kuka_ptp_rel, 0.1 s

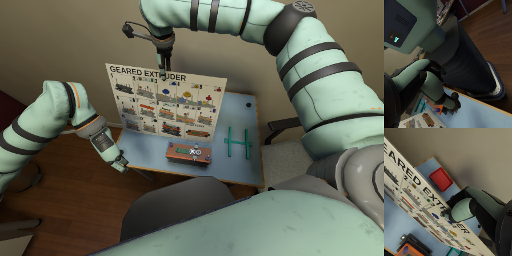R joints 95 39 -74 83 122 -109 121, 522 -53 258, -46 19 -87, 80 -34 -50, 0, tips 12 33 103, 18 43 105, 4 43 104. L joints 46 46 -37 123 153 -129 -25, 288 134 193, -3 -2 -100, 89 46 -4, 34, tips 13 -7 93, 12 -72 94, 5 -37 62. Torso joints 244. Base. Head -17 55. Camera 126 -21 611, 44 -17 -88, -29 -96 4

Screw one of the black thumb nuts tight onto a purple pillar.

R: PTP_REL {A1 -0.47, A2 -0.41, A3 0.17, A4 -1.53, A5 -0.63, A6 0.24, A7 -1.37}
L: GRIP(34.4)
